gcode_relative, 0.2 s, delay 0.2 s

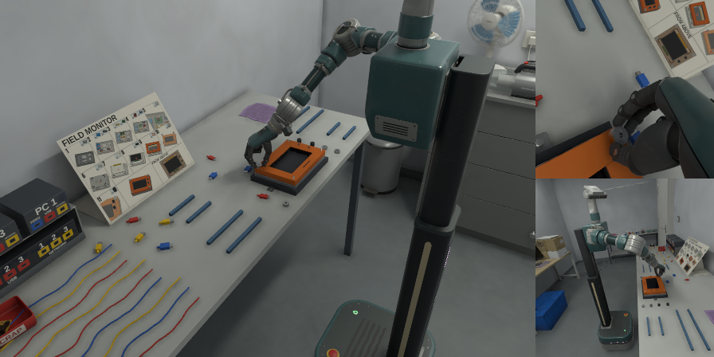R 521 -47 869, 1 0 -100, 80 59 1, 16, tips 15 33 125, 24 64 125, 7 65 125, -10 40 66, -21 39 60. Base. Camera -196 1072 1715, 43 -70 -57, -86 -51 -2

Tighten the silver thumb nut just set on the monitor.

G91 G1 X0.5 Y0.9 Z-0.4 A0.0 B0.1 C-19.9 S0.1
M100 (thumb) 0.4 0.4 0.2
M100 (middle) 0.5 1.3 0.5
M100 (ring) 0.0 0.0 -1.6
M100 (little) 1.0 0.0 -1.5
